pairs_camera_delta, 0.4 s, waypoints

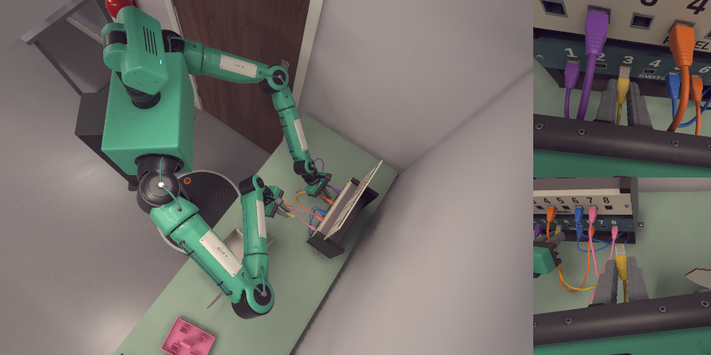R 77 139 1184, 62 51 60, -38 86 -33, 12. L 275 98 1363, 56 69 45, -63 71 -30, 13. Base. Camera 1396, 4 -36 -93

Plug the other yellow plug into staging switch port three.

R: position x=+1 y=+0 z=+0 rotation rx=+0.1 ry=-0.1 rz=+0.0 grip=-12 | L: position x=+4 y=+2 z=-5 rotation rx=+2.3 ry=-3.5 rz=-1.2 grip=-13 | base forward=+0 left=+0 turn_left=+0.0
